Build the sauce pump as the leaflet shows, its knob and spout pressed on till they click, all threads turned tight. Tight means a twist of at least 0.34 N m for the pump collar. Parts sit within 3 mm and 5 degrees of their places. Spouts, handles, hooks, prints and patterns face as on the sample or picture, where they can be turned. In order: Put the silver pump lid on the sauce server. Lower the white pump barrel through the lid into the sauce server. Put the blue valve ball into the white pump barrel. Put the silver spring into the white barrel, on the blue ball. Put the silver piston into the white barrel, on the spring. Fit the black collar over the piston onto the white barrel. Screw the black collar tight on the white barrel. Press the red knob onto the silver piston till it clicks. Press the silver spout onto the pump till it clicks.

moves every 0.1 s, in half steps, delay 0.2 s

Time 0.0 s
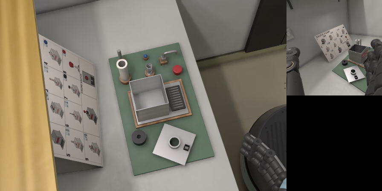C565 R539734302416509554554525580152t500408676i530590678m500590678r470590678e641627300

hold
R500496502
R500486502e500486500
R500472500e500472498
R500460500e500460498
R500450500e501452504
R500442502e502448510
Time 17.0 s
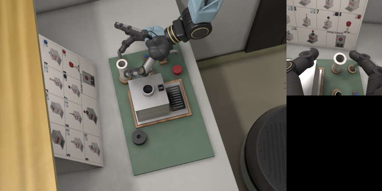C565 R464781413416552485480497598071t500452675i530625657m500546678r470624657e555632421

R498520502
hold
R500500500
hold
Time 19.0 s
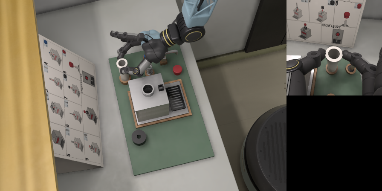C565 R461792417416551484480497598033t500470675i530609670m500526677r470612667e551646426

R511400484500508500500r500492505e530406464
R521394471500512500500i500499501r500492505
R532398455500516500500i500497502r500493503
R544408443500518500500
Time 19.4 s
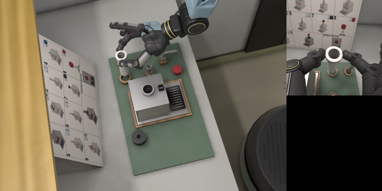C565 R462774415415551487484498599033t500470675i530608670m500526677r470603673e556632422

R554420430500518500500i500499500r500497501
R558432423502516500500r500497501
R562444421502516500500i500499500e531434406
R560452423500516500500i500496502e529444411
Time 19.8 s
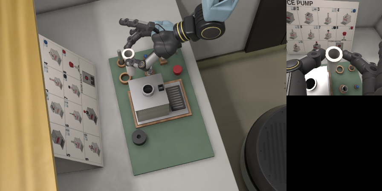C565 R472756403414551498496498600033t500470675i530605672m500526677r470597675e564612408

R549468437500510500500i500494503
R534486457500506500500
R519508480i500495502
R504518491
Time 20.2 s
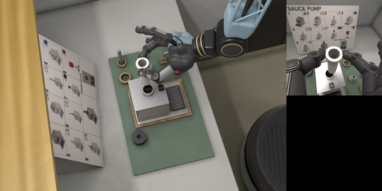C565 R483747389414551506505497600033t500470675i530601674m500526677r470595676e570600392

R500520498i500496502
R500518500
hold
R500504500
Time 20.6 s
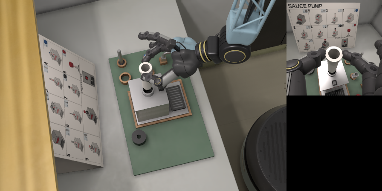C565 R484751387414551506506497600033t500470675i530597675m500526677r470595676e568602390

hold
hold
R498508500
R498516500
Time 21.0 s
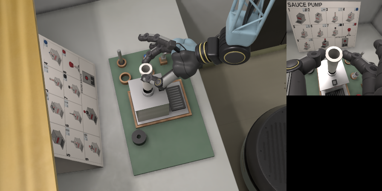C565 R484752387414551506506497600033t500470675i530596676m500526677r470595676e567603390

R496520503
R498518502
R500516500
R500512500
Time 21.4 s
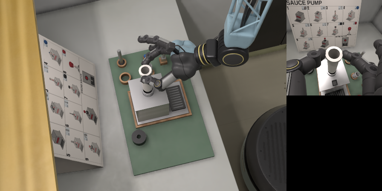C565 R484755387414551506506497600033t500470675i530595676m500526677r470595676e565605391

R500510500
R500508500
hold
R500504500
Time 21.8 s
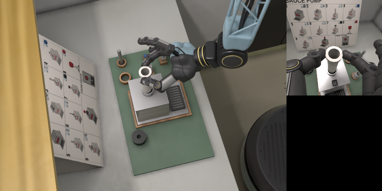C565 R484757387414551506506497600032t500470675i530595676m500526677r470595676e563608391

R500506500
hold
R500508500
R500510500
R500510500
hold
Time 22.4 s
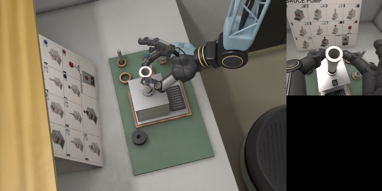C565 R484757387414551506506497600032t500470675i530595676m500526677r470595676e562608391

hold
R502502500
R504494501
R504494501
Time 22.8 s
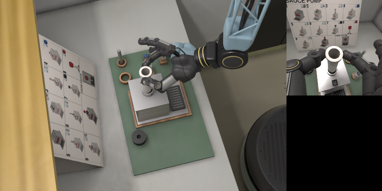C565 R484758387414551506506497600032t500471675i530595676m500526677r470595676e562609391

hold
R500500500
R500502500
R500504500
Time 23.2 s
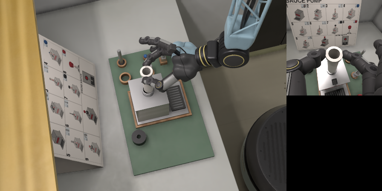C565 R485757388414551506506497600032t500471675i530595676m500526677r470595676e563607391

R500504500
R500506500
hold
R502506500
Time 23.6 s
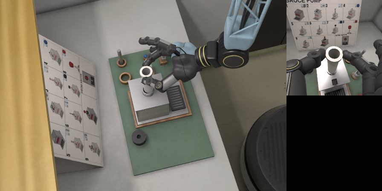C565 R484757388414551506506497600032t500471675i530595676m500526677r470595676e563608391

R502506500
R502508500
R502510500
R502510500
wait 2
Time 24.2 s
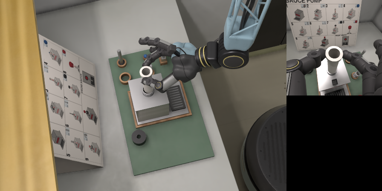C565 R484757387414551506506497600032t500471675i530595676m500526677r470595676e562608391

R500500500
R498494500
R498494500
hold
R500500500
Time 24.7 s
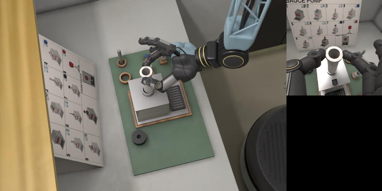C565 R484757387414551506505497600032t500471675i530595676m500526677r470595676e563608391

R500502500
R500504500
R500504500
R500504502
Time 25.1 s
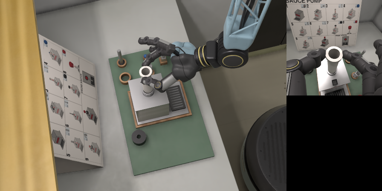C565 R484757387414551506506497600032t500471675i530595676m500526677r470595676e563608391

R500504502
hold
R500502500
R500504500
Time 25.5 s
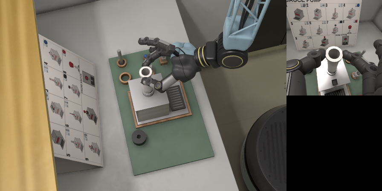C565 R484758388414551506506497600032t500471675i530595676m500526677r470595676e563608392

hold
R500504500
hold
hold
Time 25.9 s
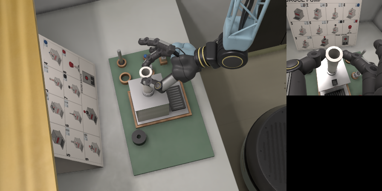C565 R484758388414551506506497600032t500471675i530595676m500526677r470595676e562609392

R502500500
R502498500
hold
R500498500
R500498498
R499500496
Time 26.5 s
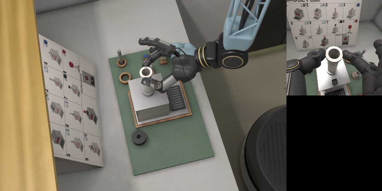C565 R484758388414551506506497600032t500471675i530595676m500526677r470595676e562609392

R500500502
R502502508e500500498
R501502504
R500502492
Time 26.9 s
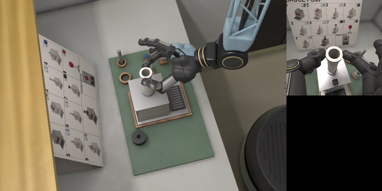C565 R484758387414551506505497600032t500471675i530595676m500526677r470595676e562609391

R499500496
R501500506
R502502508
R500502500
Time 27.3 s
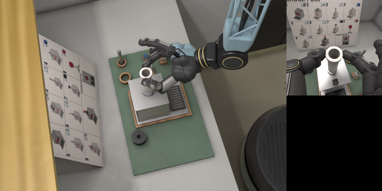C565 R484758387414551506506497600032t500471675i530595676m500526677r470595676e562609391

R499502494
hold
hold
hold
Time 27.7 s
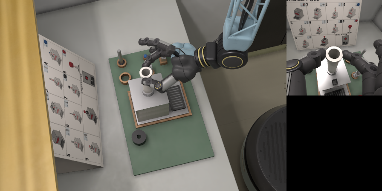C565 R484759388414551506505497600032t500471675i530595676m500526677r470595676e562609391

R500514500
R500530500
R500552500
R500566500
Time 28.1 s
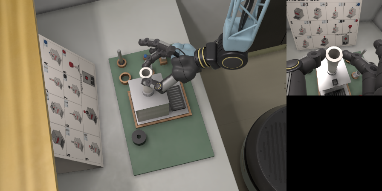C565 R484759387414551506506497600032t500471675i530595676m500526677r470595676e561610391

R500574500
R500576500
R500572502e461568497
R500564502
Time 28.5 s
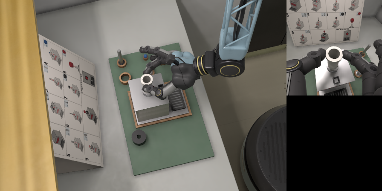C565 R484772387414551506505497600032t500471675i530595676m500526677r470595676e554622392

R500544500
R502526500
R502510500
hold
